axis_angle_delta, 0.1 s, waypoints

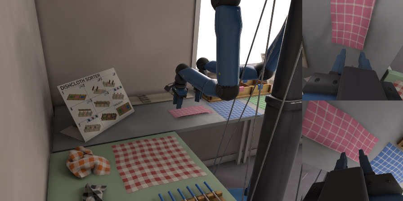R 402 104 91, 10 -2 -99, 69 -72 8, 33. L 376 259 83, 22 0 -98, -98 -1 -22, 36. Base. Camera -774 823 629, 87 -31 -38, -33 -94 0

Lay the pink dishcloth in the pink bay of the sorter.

right position: 0.4 0.7 0.0; rotation: 0.09 0.11 -0.99 10.9; gripper: 3.7
left position: 0.4 1.3 0.4; rotation: 0.00 1.00 0.01 3.2
base: 0.0 0.0 0.0
